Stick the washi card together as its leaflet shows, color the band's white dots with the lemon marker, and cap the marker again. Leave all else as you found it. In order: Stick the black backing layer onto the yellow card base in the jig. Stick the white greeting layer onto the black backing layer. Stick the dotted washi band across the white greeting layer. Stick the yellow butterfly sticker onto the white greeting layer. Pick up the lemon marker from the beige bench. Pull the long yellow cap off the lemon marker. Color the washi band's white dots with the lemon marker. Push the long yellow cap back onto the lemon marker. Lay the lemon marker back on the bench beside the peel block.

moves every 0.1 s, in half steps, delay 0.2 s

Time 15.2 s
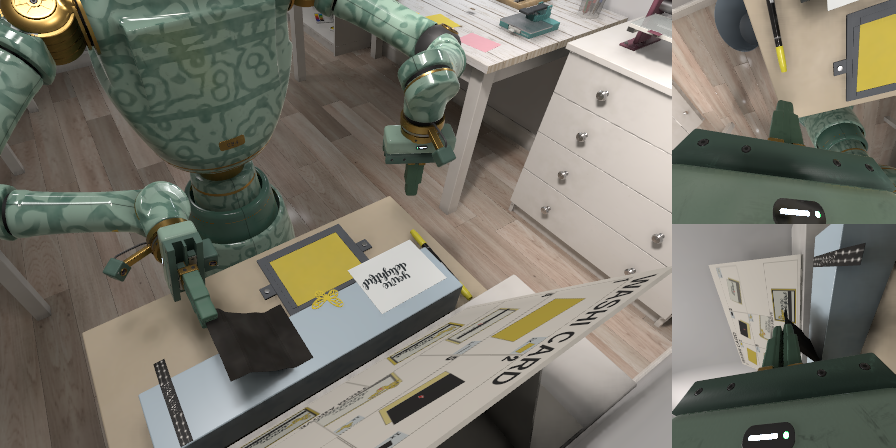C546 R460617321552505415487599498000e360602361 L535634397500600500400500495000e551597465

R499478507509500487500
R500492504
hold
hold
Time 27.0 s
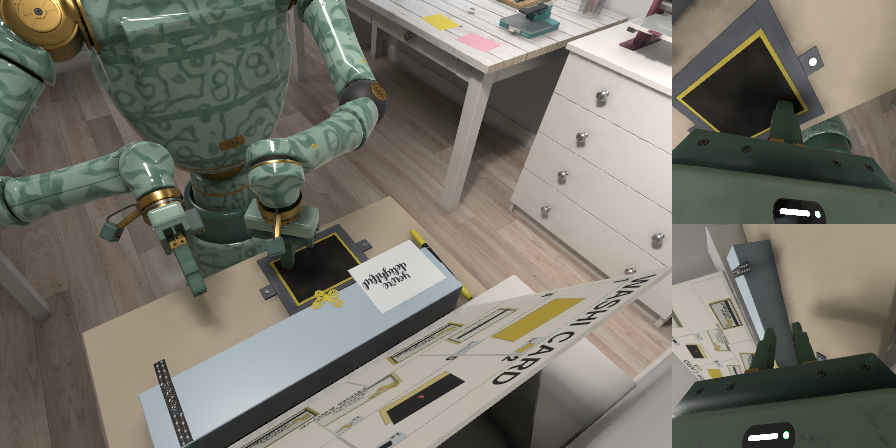C546 R449635342544552427473585545024e353613370 L479652369500600500402500522000e512609432

L565494537500474500500
L551508531500478500500
L520518513e508516516
hold
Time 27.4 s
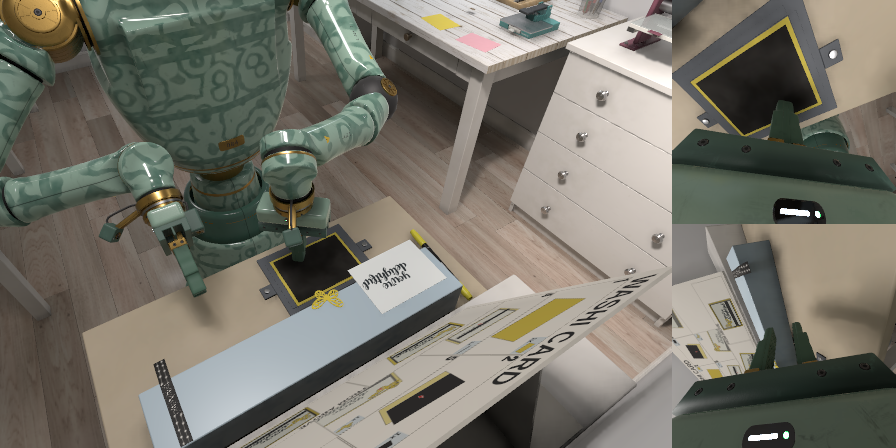C546 R449635342544552427473585545024e353612370 L488651374500600499401500510000e521609437

hold
L498496501
L504488504500498500500
L533486522500484500500
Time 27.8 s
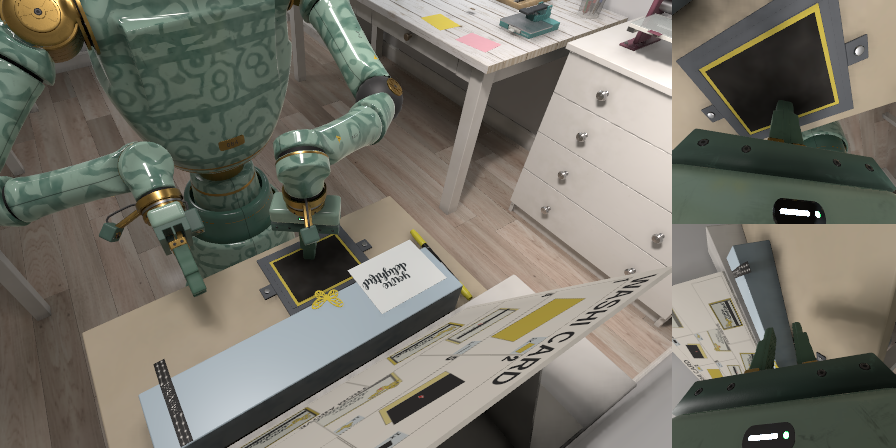C546 R449635342544552427473585545024e353613370 L488652374500600500400500509000e521610437

L559494538500472500500
L546508531501478502500
L520516513
L501512502
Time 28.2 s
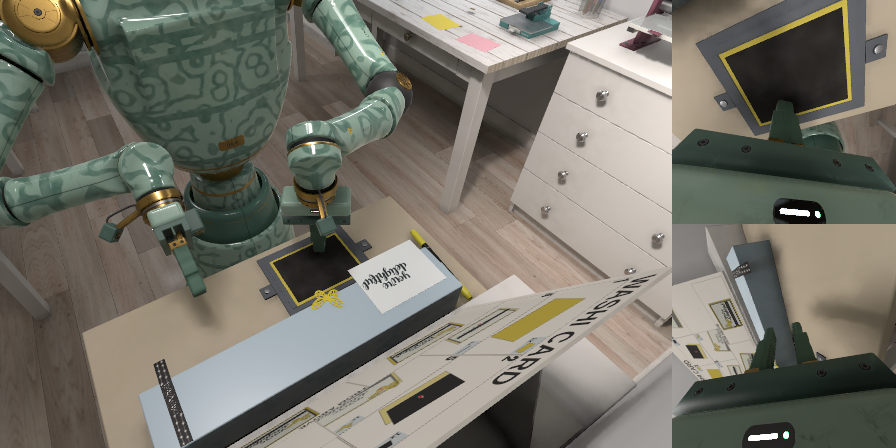C546 R449635342544552427473585545024e353612370 L496651379500600500400500496000e529610443

hold
L498494501
R506498504 L504482504
R541492515 L536470518e529488517
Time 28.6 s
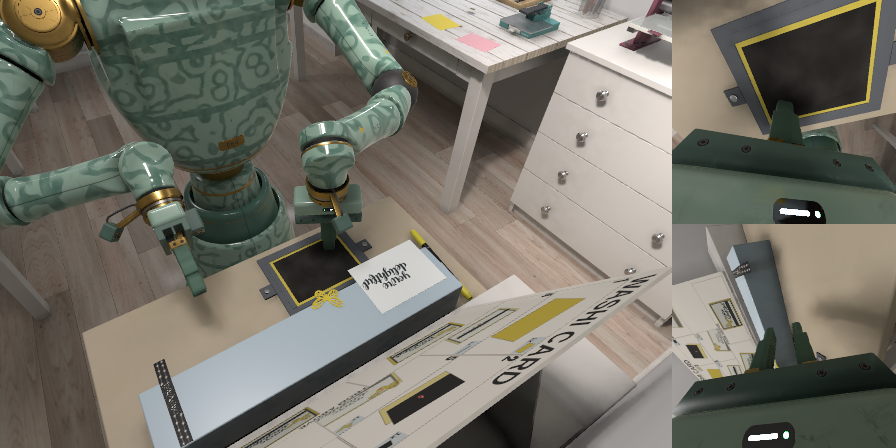C546 R449635342544552427473585545024e353613370 L497652380500600500400500494000e529610443

R581486529 L570466533e548486539
R604482535 L589466541500500500500e558480549
R605480537 L590464542e559474551
R601480537 L587464542e553474552
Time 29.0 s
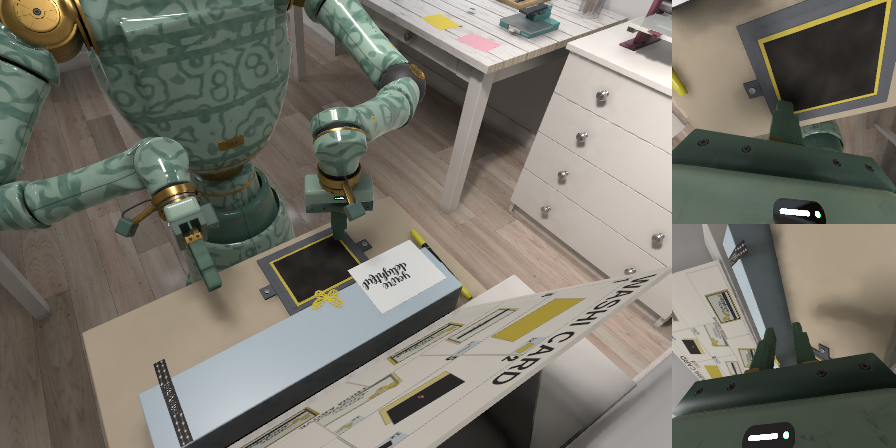C546 R460634346544552427473585545024e370620369 L507646384500600500400500494000e538607450

R601480537 L587464542e548474552
R603480536 L589464541e544474552
R604482538500498500500 L582466540e536474547
R601480537 L551478526
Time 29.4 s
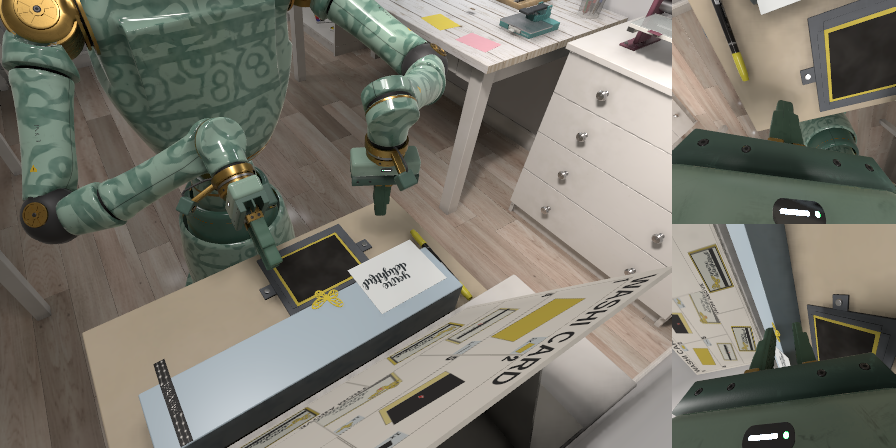C546 R482630353544553427473585545024e395624374 L525639393500600500400500494000e548601461

R593482534
R558488523
R521494507
hold
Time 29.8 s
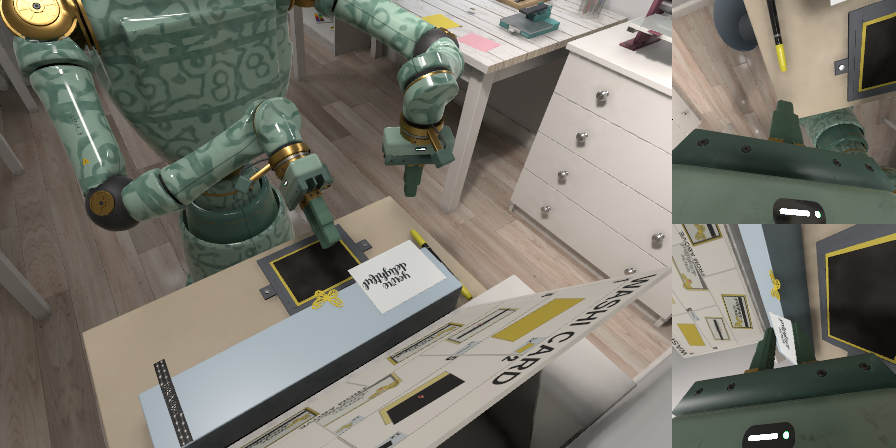C546 R503626361544553427472585545024e414621380 L534635398500600500400500494000e551599465

L500498500
R498500501
hold
hold
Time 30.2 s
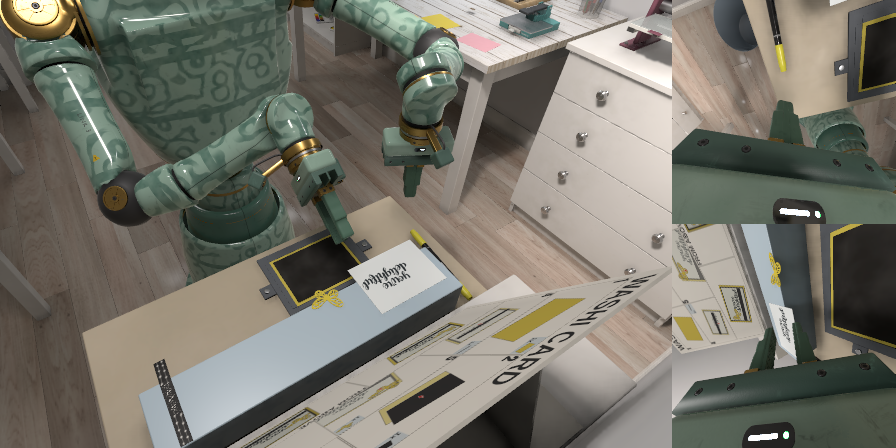C546 R503626361544553427472585545024e414621379 L535635397500600500400500494000e551599465

R498502501
hold
hold
hold
R502508495487500491500
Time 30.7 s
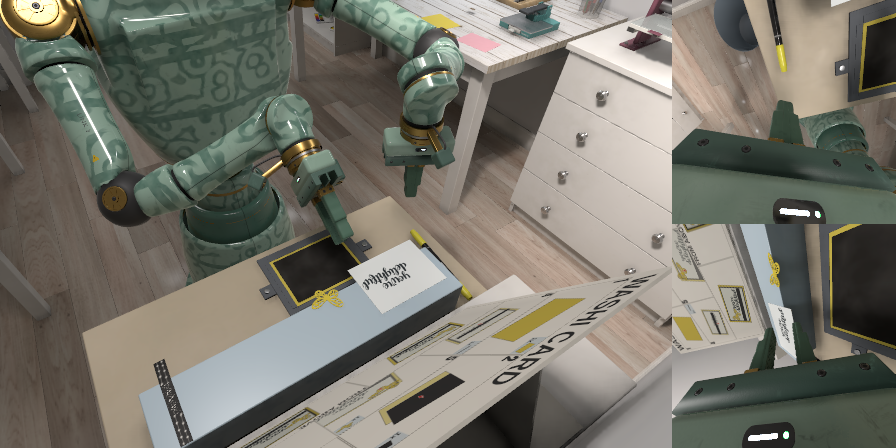C546 R503626361544552427472585545024e414621379 L535635397500600500400500494000e551599465

R508516489473500482500e480494481
R509522487467500478500e480494483
R509520487465500479500
R508520489465500479500
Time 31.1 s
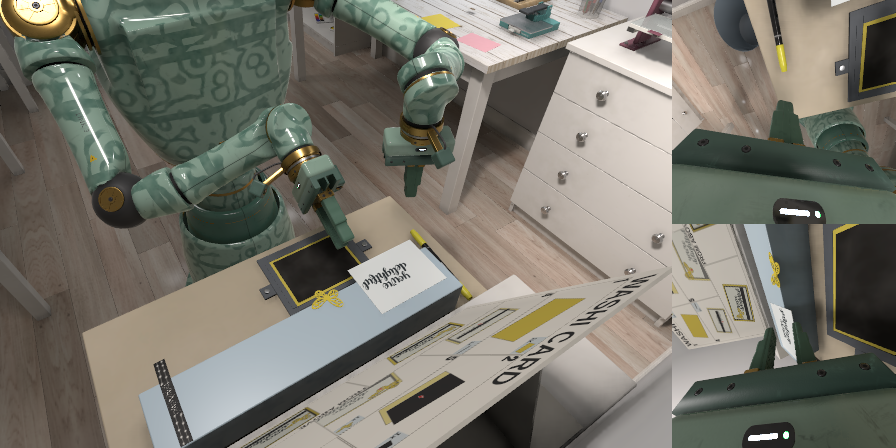C546 R505629359548539422480592534024e411620377 L535635397500600500400500494000e551599465

R508520489468498480500
R510520484471500481500
R512516479474500484500
R515510477484498490500
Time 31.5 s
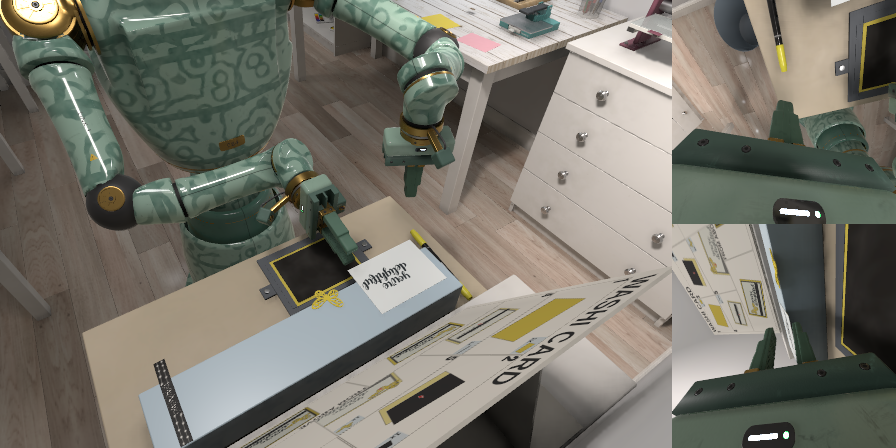C546 R506633356552512415494599510024e411621378 L535635397500600500400500494000e551599465

R516504474
R509502482
hold
hold
